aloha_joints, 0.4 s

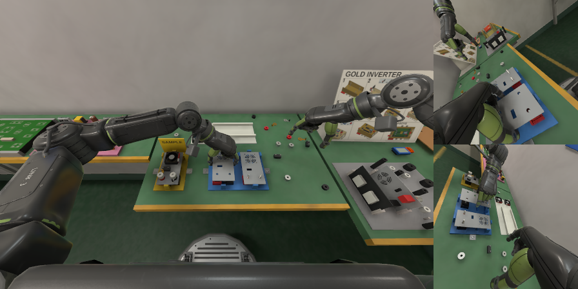R joints 90 80 -80 111 109 -65 -26, 422 -301 145, -1 0 -100, 57 82 0, 58, tips 15 -3 124, 15 97 125, 6 43 74, -9 40 66, -21 39 60. L joints 77 29 -82 107 91 -60 -15, 385 -26 52, -5 2 -100, 0 100 2, 48, tips 15 -3 124, 15 -87 125, 7 -44 70, -10 -40 63, -22 -40 57. Torso joints 340. Base. Head 0 50. Camera 99 -2 500, 64 0 -77, 0 -100 0
[1.337, 0.505, -1.433, 1.860, 1.583, -1.055, -0.263, 0.50, 0.015, -0.003, 0.124, 0.015, -0.087, 0.125, 0.007, -0.044, 0.070, -0.010, -0.040, 0.063, -0.022, -0.040, 0.057, 1.565, 1.390, -1.403, 1.936, 1.898, -1.136, -0.451, 0.61, 0.015, -0.003, 0.124, 0.015, 0.097, 0.125, 0.006, 0.043, 0.074, -0.009, 0.040, 0.066, -0.021, 0.039, 0.060, 0.340, 0.000, 0.000, 0.000, -0.002, 0.872]

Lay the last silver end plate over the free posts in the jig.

[1.322, 0.508, -1.468, 1.852, 1.565, -1.018, -0.277, 0.34, 0.015, -0.006, 0.124, 0.015, -0.084, 0.125, 0.007, -0.044, 0.070, -0.010, -0.040, 0.063, -0.021, -0.040, 0.057, 1.564, 1.390, -1.404, 1.937, 1.897, -1.135, -0.451, 0.61, 0.015, -0.003, 0.124, 0.015, 0.098, 0.125, 0.006, 0.043, 0.074, -0.010, 0.040, 0.065, -0.021, 0.039, 0.060, 0.340, 0.000, 0.000, 0.000, -0.002, 0.872]
